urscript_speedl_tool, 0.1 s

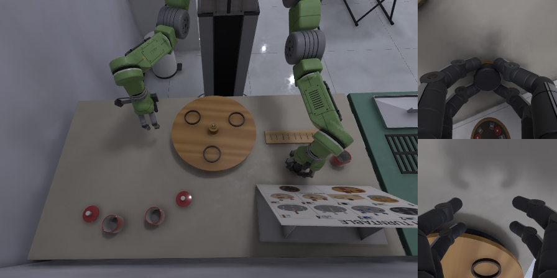R -246 679 418, 0 100 0, -19 0 98, 61, tips 18 -38 146, 18 39 146, -18 38 147, -18 -38 146. L 315 750 234, 0 100 0, 83 0 -56, 14, tips 19 15 147, 18 -16 147, -18 -16 147, -18 16 147. Base. Camera 774, -3 90 43, 100 3 0

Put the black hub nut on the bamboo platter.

speedl(in_tool([0.000, 0.000, 0.000, 0.00, 0.00, 0.00]), a=5) # right
rq_move(132) # right
set_thumb([0.000, 0.000, 0.000]) # right
set_index([0.000, 0.000, 0.000]) # right
set_middle([0.000, 0.000, 0.000]) # right
set_ring([0.000, 0.000, 0.000]) # right
speedl(in_tool([0.002, 0.003, -0.004, 0.00, 0.00, 0.00]), a=5) # left
rq_move(255) # left
set_thumb([0.001, -0.058, -0.027]) # left
set_index([0.000, 0.083, -0.037]) # left
set_middle([0.000, 0.083, -0.037]) # left
set_ring([0.000, -0.087, -0.037]) # left
set_base([0.000, 0.000, 0.00])
